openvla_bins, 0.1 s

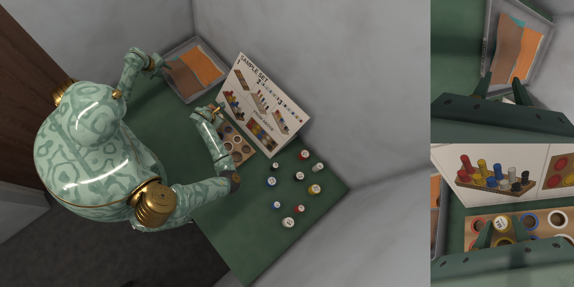R 23 -127 1212, 41 -10 91, 72 65 -25, 41. L -243 -353 1219, 42 -1 91, 69 -65 -33, 45. Base. Camera 1164, -1 -34 -94

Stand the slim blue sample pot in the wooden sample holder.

128 126 123 128 128 128 95 128 128 128 128 128 128 104 128 128 128
